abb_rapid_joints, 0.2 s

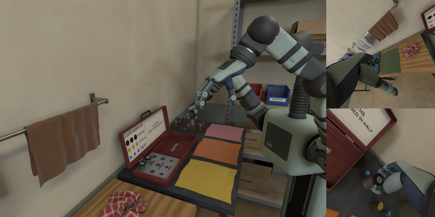R joints 145 5 -75 120 -43 0 -1, 341 -548 135, 0 0 -100, 73 -68 0, 26, tips 13 18 104, 20 57 105, 5 56 105, -8 36 47. L joints 158 1 23 39 73 -69 -61, 520 212 472, 0 0 -100, -100 0 0, 81, tips 13 10 103, 18 -89 104, 3 -89 105, -11 -90 102. Torso joints 599. Base. Camera 734 672 616, -14 -94 -30, -99 16 -2
T_ROB_R: MoveAbsJ [144.8,5.5,-75.2,119.5,-42.7,0.3,-0.8], vmax, fine, tool0;
T_ROB_R: g_MoveTo 25.5;
T_ROB_R: Set_thumb [12.5,18.4,104.3];
T_ROB_R: Set_index [19.9,56.9,105.3];
T_ROB_R: Set_middle [4.6,56.2,105.5];
T_ROB_R: Set_ring [-8.2,36.1,46.5];
T_ROB_L: MoveAbsJ [158.0,1.3,22.8,39.5,73.3,-68.9,-61.1], vmax, fine, tool0;
T_ROB_L: g_MoveTo 80.6;
T_ROB_L: Set_thumb [12.6,10.3,103.3];
T_ROB_L: Set_index [17.7,-89.0,104.3];
T_ROB_L: Set_middle [3.4,-89.5,105.3];
T_ROB_L: Set_ring [-10.5,-90.1,102.1];
Set_torso [598.6];
Set_base [0.0,0.0,0.0];

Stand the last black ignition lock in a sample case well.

T_ROB_R: MoveAbsJ [143.0,-0.1,-71.4,120.2,-43.8,0.1,2.5], vmax, fine, tool0;
T_ROB_R: g_MoveTo 10.8;
T_ROB_R: Set_thumb [13.5,32.7,100.6];
T_ROB_R: Set_index [18.8,48.5,103.3];
T_ROB_R: Set_middle [4.5,48.9,103.0];
T_ROB_R: Set_ring [-8.2,36.2,46.4];
T_ROB_L: MoveAbsJ [158.0,1.2,22.5,39.4,73.1,-69.3,-61.0], vmax, fine, tool0;
Set_base [-0.3,0.0,0.0];
